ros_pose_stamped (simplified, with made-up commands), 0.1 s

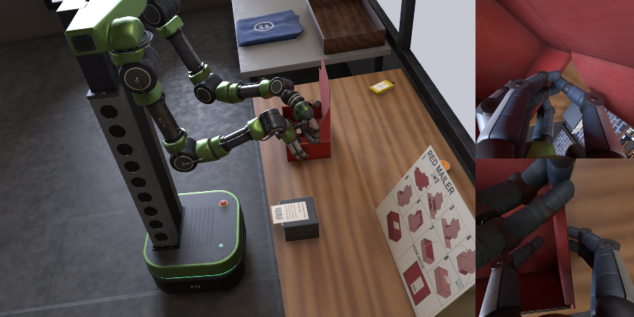R 565 -143 37, 44 -5 -90, -1 -100 5, 33, tips 0 -25 145, 12 25 146, -12 25 146. L 616 -144 92, 32 -46 -83, 48 -67 56, 0, tips 0 7 145, 12 1 143, -12 3 142. Base. Camera 518 -1466 1235, -11 74 -67, 99 2 -15
right_pose: {position: {x: 0.5648, y: -0.1430, z: 0.0371}, orientation: {x: 0.974, y: -0.001, z: 0.225, w: 0.027}}
right_gripper: {position: 0.0334}
right_thumb: {thumb_x: 0.0000, thumb_y: -0.0254, thumb_z: 0.1450}
right_index: {index_x: 0.0115, index_y: 0.0249, index_z: 0.1464}
right_middle: {middle_x: -0.0115, middle_y: 0.0253, middle_z: 0.1461}
left_pose: {position: {x: 0.6163, y: -0.1440, z: 0.0920}, orientation: {x: 0.911, y: 0.292, z: 0.088, w: 0.279}}
left_gripper: {position: 0.0000}
left_thumb: {thumb_x: 0.0000, thumb_y: 0.0070, thumb_z: 0.1451}
left_index: {index_x: 0.0115, index_y: 0.0011, index_z: 0.1427}
left_middle: {middle_x: -0.0115, middle_y: 0.0033, middle_z: 0.1418}
base: {forward: 0.0000, left: 0.0000, turn_left: 0.000}

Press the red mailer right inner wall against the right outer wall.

right_pose: {position: {x: 0.5672, y: -0.1426, z: 0.0352}, orientation: {x: 0.974, y: -0.001, z: 0.224, w: 0.027}}
right_gripper: {position: 0.0335}
right_thumb: {thumb_x: 0.0000, thumb_y: -0.0259, thumb_z: 0.1449}
right_index: {index_x: 0.0115, index_y: 0.0246, index_z: 0.1464}
right_middle: {middle_x: -0.0115, middle_y: 0.0252, middle_z: 0.1462}
left_pose: {position: {x: 0.6170, y: -0.1432, z: 0.0774}, orientation: {x: 0.913, y: 0.293, z: 0.085, w: 0.270}}
left_gripper: {position: 0.0005}
left_thumb: {thumb_x: 0.0000, thumb_y: 0.0011, thumb_z: 0.1430}
left_index: {index_x: 0.0115, index_y: -0.0022, index_z: 0.1448}
left_middle: {middle_x: -0.0115, middle_y: -0.0017, middle_z: 0.1448}
